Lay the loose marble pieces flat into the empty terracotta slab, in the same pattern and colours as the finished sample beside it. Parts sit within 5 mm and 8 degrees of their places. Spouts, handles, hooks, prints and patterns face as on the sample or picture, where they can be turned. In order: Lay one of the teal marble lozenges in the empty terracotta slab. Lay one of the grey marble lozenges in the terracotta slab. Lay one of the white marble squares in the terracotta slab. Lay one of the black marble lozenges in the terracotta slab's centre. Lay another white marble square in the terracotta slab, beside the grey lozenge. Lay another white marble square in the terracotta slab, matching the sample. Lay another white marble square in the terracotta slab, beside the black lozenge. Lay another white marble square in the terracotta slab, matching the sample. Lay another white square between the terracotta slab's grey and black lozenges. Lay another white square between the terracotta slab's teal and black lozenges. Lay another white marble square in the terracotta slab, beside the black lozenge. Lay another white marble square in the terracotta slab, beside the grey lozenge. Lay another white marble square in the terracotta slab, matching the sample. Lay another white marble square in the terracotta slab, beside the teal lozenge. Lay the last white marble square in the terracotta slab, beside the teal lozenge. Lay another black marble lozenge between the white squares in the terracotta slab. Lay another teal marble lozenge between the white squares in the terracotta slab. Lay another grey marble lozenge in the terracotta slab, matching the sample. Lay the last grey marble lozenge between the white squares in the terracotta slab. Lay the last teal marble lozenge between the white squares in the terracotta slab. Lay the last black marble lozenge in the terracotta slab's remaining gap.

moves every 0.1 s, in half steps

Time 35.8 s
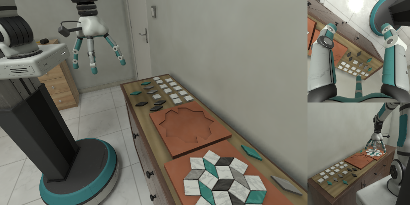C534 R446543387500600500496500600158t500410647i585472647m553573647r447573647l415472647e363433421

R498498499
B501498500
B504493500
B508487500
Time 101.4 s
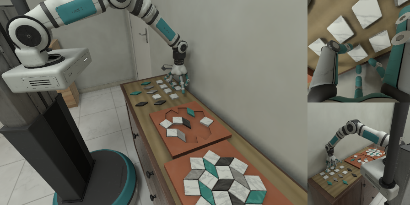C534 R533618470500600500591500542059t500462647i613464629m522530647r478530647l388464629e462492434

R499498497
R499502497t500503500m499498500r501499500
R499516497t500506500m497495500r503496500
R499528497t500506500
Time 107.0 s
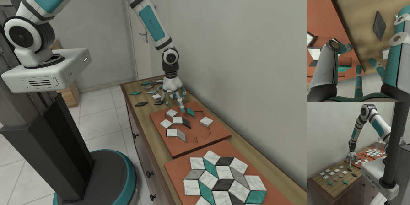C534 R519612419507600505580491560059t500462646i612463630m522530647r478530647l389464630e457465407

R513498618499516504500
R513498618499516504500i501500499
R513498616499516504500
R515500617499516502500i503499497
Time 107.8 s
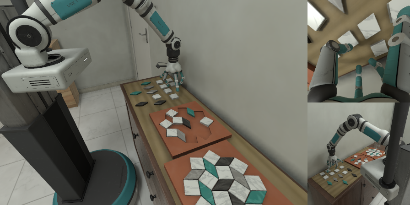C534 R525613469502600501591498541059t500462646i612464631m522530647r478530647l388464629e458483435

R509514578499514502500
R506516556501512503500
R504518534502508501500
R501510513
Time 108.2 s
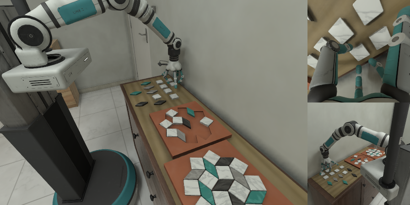C534 R527617485500600500595500531059t500462646i612464630m522530647r478530647l388464629e458494441

hold
hold
hold
R498516499500498500500t500501500i501499499m499498500r501498500
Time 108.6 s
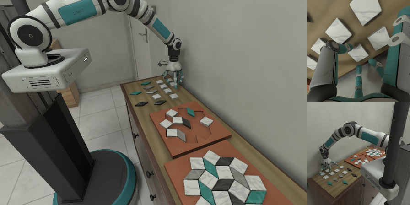C534 R527618486500600500595500531059t500462646i612464630m522530647r478530647l388464629e458494442

R500530500t500505500m497496500r503495500
R499524497500498500500m497496500
Rt500505500i501500499m497496500r503495500
Rt500502500m497496500r504496500
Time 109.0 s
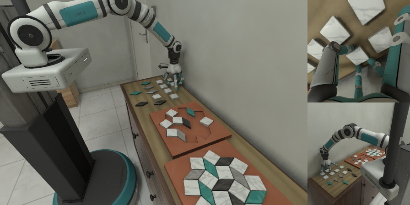C534 R528622486500600500595500532050t500467647i612463630m520526647r480526647l388464629e459498442

Rt500499500m498498500r501500500
Rt500504499i500500499m498498499r502498499l501500501
Rt500507498i498501502m497497498r503496498l503501503
Ri496501504l505502504
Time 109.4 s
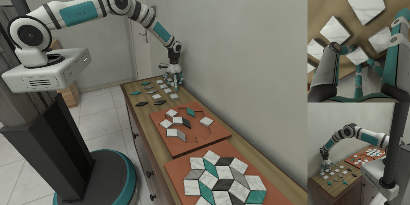C534 R528622486500600500595500532047t500467647i609465633m518525646r482525647l389464631e459498442

Rt500506498i495502504m498496498r503495498l506502505
R497494497i495502504l506502505
R497486497i495501503r502495499l506502504
R497472490500502500500t500506498i495502504m499496499l506502504
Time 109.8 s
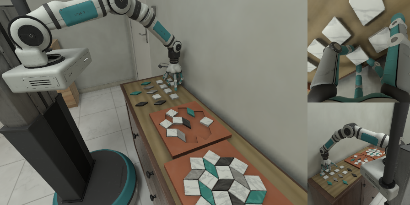C534 R527621486500600500595500532047t500468647i602467638m518525646r482525647l397467637e459497442

R497462480500506500500i495502503l506502504
R499462459500514500500
R499466435500520500500m499495499r501495498l504501503
R497470411500526500500i496501502l504501503
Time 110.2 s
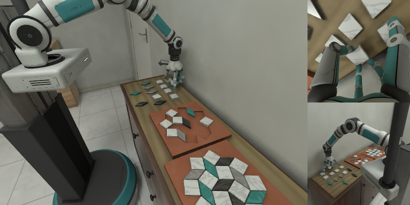C534 R527614475500600500598500520047t500467647i598469641m518525646r482525647l402468640e458487437

R498476394500530500500i495501503l504501503
R498482382500532500500
R498486377500532500500
R498492375500530500500
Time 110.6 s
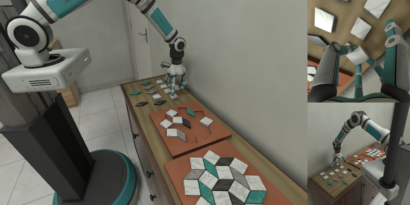C534 R527610452500600500600500499047t500467647i594469643m518525647r482525647l405469643e459476425

R498496375500530500500
R498496377499532502500
R498496377499532502500
R498498375498532499500m500495499r500495499l501500500
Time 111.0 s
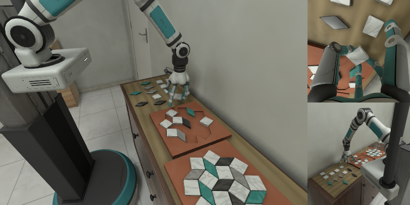C534 R527610421500600501596501472047t500467647i593470643m518525647r482525647l405469643e460471411

R498498375498532499500
R498498377500530500500
R500500378500530500500
R499504380498532499500
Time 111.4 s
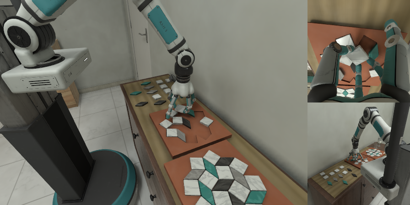C534 R527610394500600501586500449047t500467647i593470643m519525647r482525647l407469643e461470396

R497506383498532499500
R498506399500530500500
R498508416499528502500
R499510440497522501500
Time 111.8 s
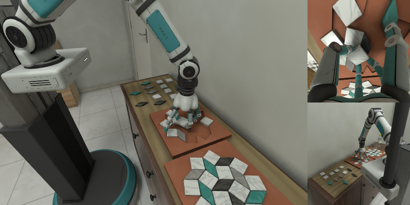C534 R527613372499600501573501431047t500467647i593470643m519525647r482525647l406469643e461472384

R499512463498514499500
R498506484498508499500
Rr499495499
hold
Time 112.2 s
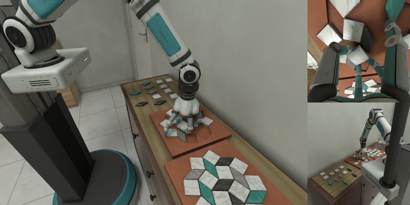C534 R526614369500600500569500428047t500467647i593470643m519525647r481525647l406469643e462474381

R500498500
hold
R499502497501500498500t500506498i501500499m501496499l499500500
R499506497t500505498i503499498m501497499r500496499l498499499
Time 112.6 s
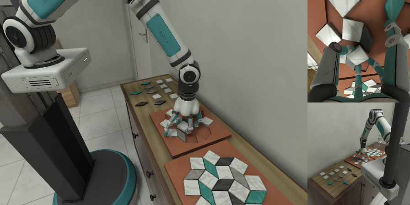C534 R527615369500600500569500428047t500467647i593470643m519525647r481525647l406469643e462474381

R499512497503500499500i504499498l497499498
R498516499i504499498r500497499l497499498
R498516499i503499498l497499498
R498510499i502499498l497499498
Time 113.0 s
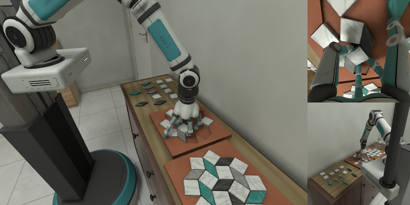C534 R527618369500600501569500428047t500467647i598468641m519525647r481525647l403468641e463476381

Ri502499498l497499498
hold
Rt500504498i502499499
Rl499500499
Rt500503499i501500500m500498499r500498499
R498500499t500501500i499500500m500499500r500499500
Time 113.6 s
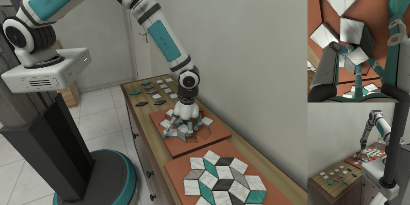C534 R527619369501600501569500428047t500466647i601467639m519525646r481525647l400467639e463477381

Rt500500501m500501500r500501500l500500501
Rt500499500m501501500r499501500
R498496499m501501500l501500501
R498486499t500499499m501501500r498501500
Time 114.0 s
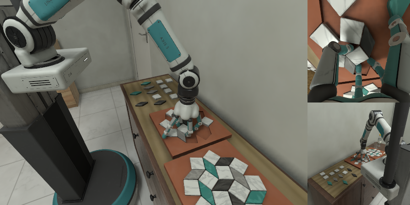C534 R527618369501600501569500428050t500465647i599467639m519526647r481526647l400467639e463477381

R497474501t500497500m502503500r498503500
R497468507500502500500t500497500i502500499m503504500r497504500l498499498
R495468518t500499500i507498496r498504500l492498494
R495480536500504500500i510497493m501502500l490497493
